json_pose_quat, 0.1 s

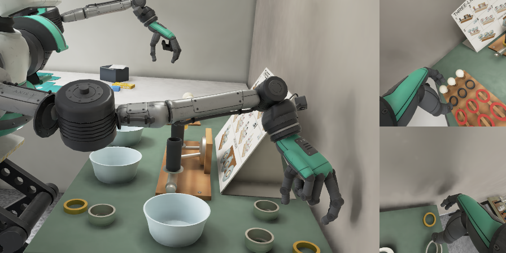R 761 -253 96, -1 -1 -100, 74 -67 0, 71, tips 15 4 124, 24 90 126, 6 90 125, -10 40 66, -21 39 60. L 423 605 227, 0 0 -100, -100 6 0, 55, tips 15 -11 124, 23 -82 125, 7 -81 125, -10 -40 66, -21 -39 59. Base. Camera 533 -945 457, 0 95 -30, 100 2 6
{"right": {"position": [0.761, -0.253, 0.096], "rotation": [0.000, 0.913, 0.407, -0.007], "gripper": 0.071, "thumb": [0.015, 0.004, 0.124], "index": [0.024, 0.090, 0.126], "middle": [0.006, 0.090, 0.125], "ring": [-0.010, 0.040, 0.066], "little": [-0.021, 0.039, 0.060]}, "left": {"position": [0.423, 0.605, 0.227], "rotation": [0.002, 0.685, -0.729, 0.001], "gripper": 0.055, "thumb": [0.015, -0.011, 0.124], "index": [0.023, -0.082, 0.125], "middle": [0.007, -0.081, 0.125], "ring": [-0.010, -0.040, 0.066], "little": [-0.021, -0.039, 0.059]}, "base": [0.000, 0.000, 0.000]}

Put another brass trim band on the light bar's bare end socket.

{"right": {"position": [0.764, -0.254, 0.087], "rotation": [0.005, 0.916, 0.402, 0.001], "thumb": [0.015, 0.003, 0.124], "ring": [-0.010, 0.041, 0.066]}, "left": {"position": [0.422, 0.606, 0.227], "rotation": [0.001, 0.685, -0.728, 0.000], "gripper": 0.056, "middle": [0.006, -0.082, 0.125]}}
